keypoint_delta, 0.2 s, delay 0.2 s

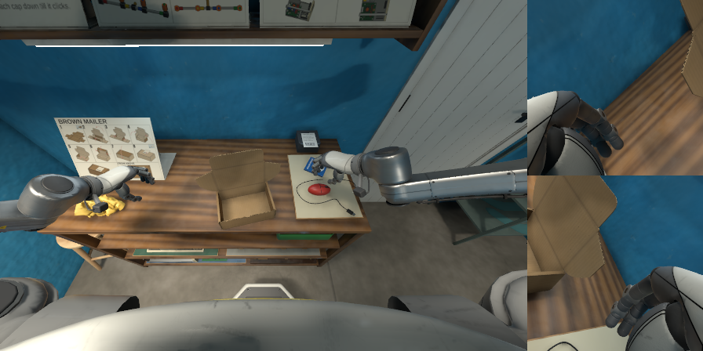R 217 510 386, 0 98 20, -70 -14 70, 40, tips 14 22 134, 25 79 135, 6 79 135, -11 79 131. L -422 519 337, 5 98 17, -26 17 -95, 49, tips 13 -18 134, 25 -83 135, 6 -84 135, -12 -84 131. Base. Head 0 52. Camera 1541, 0 79 61, 100 0 0

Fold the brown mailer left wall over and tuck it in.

R498499498504500498497499504t500500500i500500500r500501500 L498500498501500501501500501t500500500i500500500m500501500r500500500 B519474499
